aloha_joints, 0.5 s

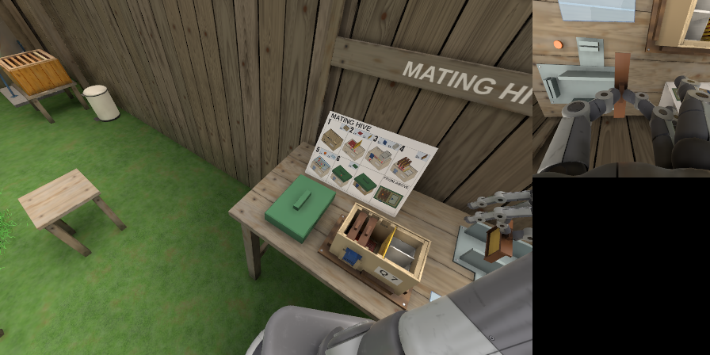R joints 64 24 14 88 -25 83 -136, 415 -438 1039, 5 7 -100, 48 88 8, 2, tips 0 -14 176, 30 96 176, 0 12 178, -30 95 176. Torso joints 697. Base. Head 9 47. Camera 19 169 1566, 67 11 -73, 16 -99 0
[1.114, 0.418, 0.247, 1.535, -0.436, 1.448, -2.369, 0.01, 0.000, -0.014, 0.176, 0.030, 0.096, 0.176, 0.000, 0.012, 0.178, -0.030, 0.095, 0.176, 0.697, 0.000, 0.000, 0.000, 0.157, 0.819]

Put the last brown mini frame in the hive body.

[1.028, 0.132, 0.300, 1.855, -0.343, 1.394, -2.221, 0.00, 0.000, -0.002, 0.171, 0.030, 0.096, 0.176, 0.000, -0.006, 0.170, -0.030, 0.095, 0.176, 0.697, 0.000, 0.000, 0.000, 0.156, 0.817]
